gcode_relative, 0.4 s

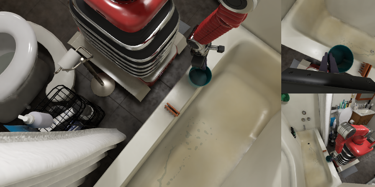R 462 44 512, 35 4 -94, 28 -96 7, 6. Camera 412 -389 1749, -8 11 -99, 78 63 0

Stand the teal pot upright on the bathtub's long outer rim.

G91 G1 X-13.7 Y6.1 Z-26.9 A-0.1 B0.2 C1.4 S0.3
